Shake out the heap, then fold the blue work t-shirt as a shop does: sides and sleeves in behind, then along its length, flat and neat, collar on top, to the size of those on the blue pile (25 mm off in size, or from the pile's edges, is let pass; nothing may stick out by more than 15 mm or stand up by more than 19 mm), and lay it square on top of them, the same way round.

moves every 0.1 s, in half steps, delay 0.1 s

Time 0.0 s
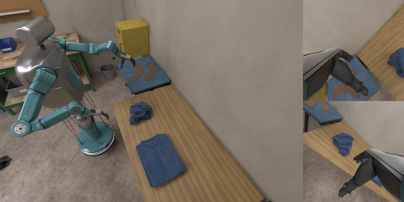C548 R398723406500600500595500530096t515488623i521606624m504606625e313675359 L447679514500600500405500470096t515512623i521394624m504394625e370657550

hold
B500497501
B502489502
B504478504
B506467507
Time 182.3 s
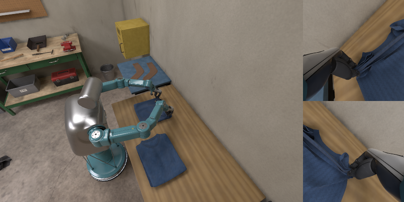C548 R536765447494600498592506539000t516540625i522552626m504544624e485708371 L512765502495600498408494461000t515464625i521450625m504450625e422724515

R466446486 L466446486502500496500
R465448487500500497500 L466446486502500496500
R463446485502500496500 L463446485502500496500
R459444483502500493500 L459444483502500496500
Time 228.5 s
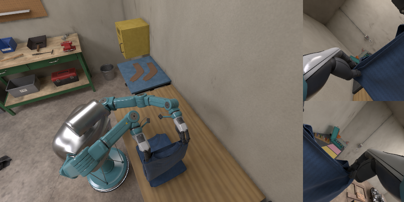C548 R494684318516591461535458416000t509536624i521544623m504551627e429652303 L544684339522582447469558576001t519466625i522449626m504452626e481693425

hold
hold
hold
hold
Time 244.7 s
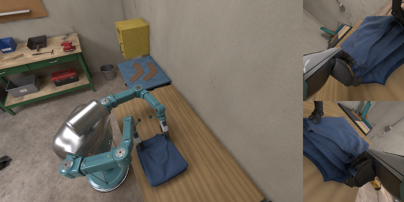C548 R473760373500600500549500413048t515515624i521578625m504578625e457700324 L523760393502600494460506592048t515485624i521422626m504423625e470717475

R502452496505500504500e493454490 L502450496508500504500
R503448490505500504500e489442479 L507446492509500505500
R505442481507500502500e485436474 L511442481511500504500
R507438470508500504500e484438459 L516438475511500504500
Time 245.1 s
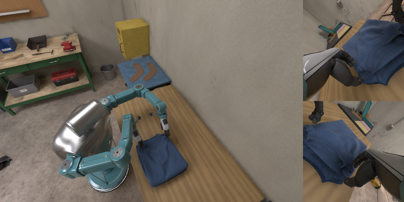C548 R473750371498600503549504413048t515515624i521578625m504578626e455688320 L524750392499600500460499592048t515485624i521422625m504422625e474710469

R509434460506500505500e477434450 L521434469512500506500
R512428453506500505500e474440444 L525428463512500506500
R511442461505500504500e477454457 L520444470510500503500
R505470481 L511468484
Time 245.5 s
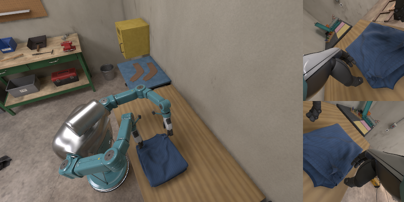C548 R475735363495599509549510413048t515515624i521578625m504578626e450676310 L528736386495600509461490591048t515485624i521422625m504422625e479702456

hold
R501500502 L501502502500500500500
hold
hold
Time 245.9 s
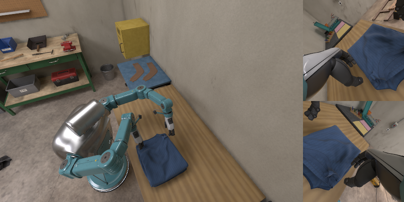C548 R475733362494599509549511413048t515515624i521578625m504578626e449676309 L529734385495599510461489591048t515485624i521422625m504422625e479701455

hold
R502534503496502498500 L493534508497500500500
R503568508495502496500 L485566514493500498500
R506578511492502496500 L485578517492500496500
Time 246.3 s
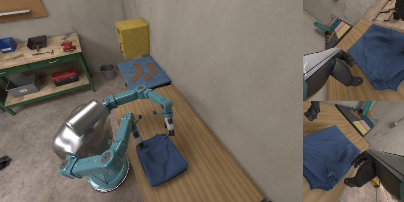C548 R475736362495600508548510413048t515515624i521578625m504578626e450677310 L528736385496599509461490591048t515485624i521422625m504422625e479703457

R505570509492502496500e520542525 L487570513492500496500
R502562506494504495500e520552523 L487560510493500498500
R501554504495504496500e520558513 L490554507493500498500e488522524
R501546502496502498500e516554505 L495548504
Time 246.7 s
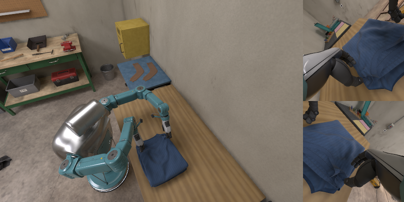C548 R476751363498600503547504412048t515515624i521578625m504578626e454686315 L525751388498600504460496592048t515485624i521422625m504422625e476712465

R498540501e511542501 L498540501497500500500
R498536501499500498500e510540503 L498536501
R500530500e508540501 L498532501499500498500
R500524500499500498500e506532501 L498526501499500498500
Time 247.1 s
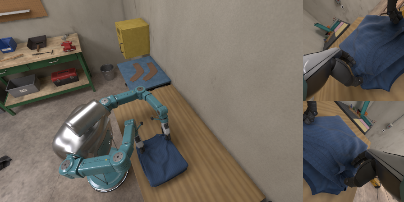C548 R476761364499600501546501411048t515515624i521578625m504578626e457698316 L525761388499600501461498592048t515485624i521422625m504422625e474716468

R500518500 L500520500
R500512500
L500504500
hold
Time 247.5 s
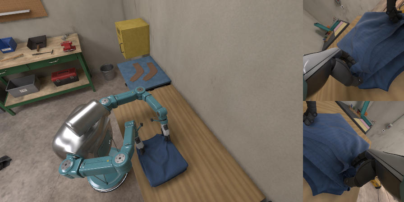C548 R476764364500600500546500411048t515515624i521578625m504578626e458701317 L524764388500600501461499592048t515485624i521422625m504422625e474717468

hold
R495498504505500504500 L498500504504500502500
R490498507510500507500 L499498508511500504500
R492498509513500507500m499500499 L497496510515500506500
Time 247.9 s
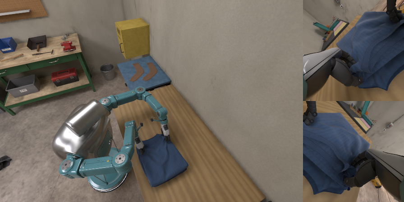C548 R475763365498600504546504411048t515515624i521578625m504578626e458701315 L524764389498600504461496592049t515485624i521422625m504422625e475716467

R492498509512500506500i501500500 L497496510512500506500
R491498512509500505500 L495500509509500505500
R493500513505500504500 L496500511507500502500
R494500512504500502500i500499500 L496500511506500501500
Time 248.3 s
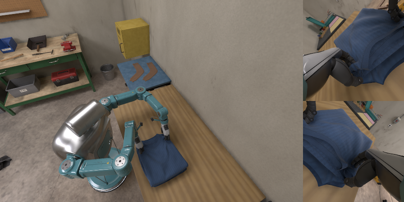C548 R474763367494599510546512412049t515515624i522579625m503579625e458702314 L523764391495599511461488591049t515485624i521422625m504422625e475715466

R494500512504500502500m501499501 L497500512504500502500
R494500515505500504500 L494500512504500502500
R494500515505500504500 L496500511504500502500
R494502515504500502500i499498500 L496500511505500504500
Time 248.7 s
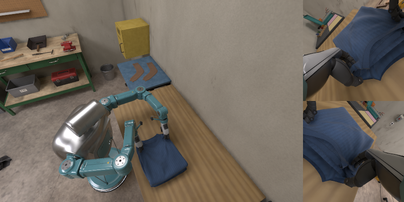C548 R472763370492599513545515412049t515515624i522579625m504578626e458702315 L522763394494599514461485591049t515485624i521421625m504421625e475714467

R495502514504500502500 L496502511505500504500
R497502510 L498502507
Lm500501500
Ri500498500
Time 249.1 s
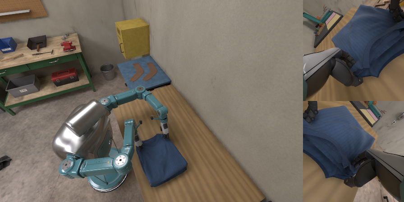C548 R472763372492599515545517413048t515515624i521578626m504578626e458703316 L522763395493598516461482590049t515485624i521421625m504421625e475714467

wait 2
Ri500497500
hold
R500502503 L500502503i501502499
R498504507502498499500 L498506507
R497506510502496499500m499500499 L497506510m501501501
R496506511 L496506511i500501500
R497506512501498502500 L496506511
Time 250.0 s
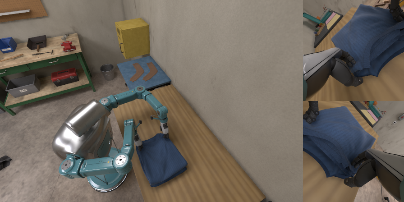C548 R471763373492599515547517413048t515515624i521578626m504578625e458703317 L521764396493598516461483590049t515485624i522422625m504421625e474714468

R497506512 L496506511i499501501m500502500
R494504512501498502500i501498499 L496506511i499501501
R494504512 L496506511m500502499
R495506514501498502500 L496506511
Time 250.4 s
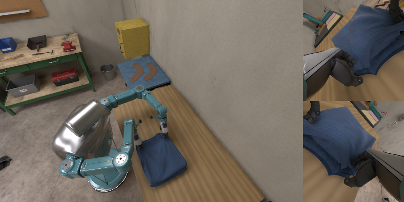C548 R471763374492599515547517414048t515515624i521579625m503578625e458703318 L521764397493599515461483591049t515485624i521421625m505421626e473714469

R495504514m501500501 L497506512m500502499
R496504511500498500500 L497506510
Ri500499501 Lm499502500
hold
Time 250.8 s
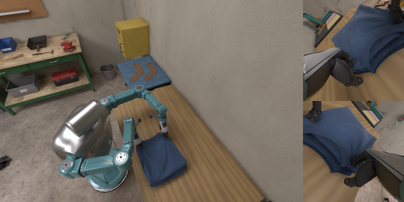C548 R470764377492599515548517414048t515515624i522578625m504579625e458704321 L520764399493599515461483591049t515485624i521421626m505422625e473714471

Li500503500
Rm500499500 Lm500501500
R500502503 L501504504
R500490503 L500492503i500502499
R498478501 L500478503
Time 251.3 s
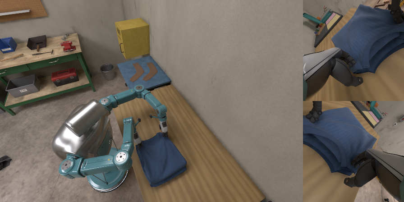C548 R470763377492599515548517414048t515515624i521578626m504578625e458703321 L520763399493598516461483590048t515485624i521422625m504422625e473714471

R500468500e498476497 L500468500
R500464497i500501500e495464496 L499462496m500499500
R501462494e492456493 L502460493i500498501
R500460490e491456489 L507458490499500498500
